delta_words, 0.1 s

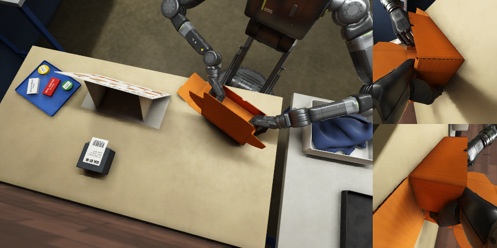R 95 988 424, -48 63 -61, 78 0 -62, 0, tips 13 40 123, 21 52 125, 5 51 124, -12 50 120, -27 51 109. L 286 993 285, -38 80 -47, 78 0 -63, 5, tips 21 -38 123, 21 -57 125, 4 -58 123, -12 -58 121, -27 -58 109. Base. Camera 1818, -2 95 32, 100 2 0

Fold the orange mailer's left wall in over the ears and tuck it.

R left 1 down 5 tipnear 1 tipleft 1t504537479i498479489m500486490r501496498l500500500 L right 2 down 25 near 2 tipnear 3 cw 1 tipleft 2 close 5t497489496i499505498m500501500r500502499l500499500 B500500500
